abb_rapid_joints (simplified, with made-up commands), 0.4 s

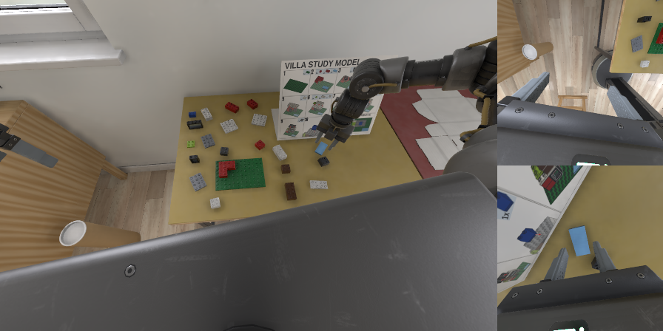R joints 94 55 -121 109 -63 -6 9, 443 -402 42, 0 0 -100, -74 -67 0, 48. L joints 147 59 -130 128 -83 28 132, 382 406 321, 0 0 -100, -33 -94 0, 110. Torso joints 750. Camera 112 -13 626, 45 -10 -89, -21 -98 0
T_ROB_R: MoveAbsJ [94.3,55.4,-121.5,108.9,-62.8,-6.1,9.2], v10, fine, tool0;
T_ROB_R: g_MoveTo 47.6;
T_ROB_L: MoveAbsJ [147.4,58.6,-129.9,128.0,-82.9,28.5,131.9], v10, fine, tool0;
T_ROB_L: g_MoveTo 110.0;
Set_torso [749.9];

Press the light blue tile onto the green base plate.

T_ROB_R: MoveAbsJ [90.8,54.5,-122.4,106.3,-59.0,-7.8,7.3], v80, fine, tool0;
T_ROB_L: MoveAbsJ [147.3,58.7,-129.9,128.0,-82.9,28.4,131.8], v10, fine, tool0;
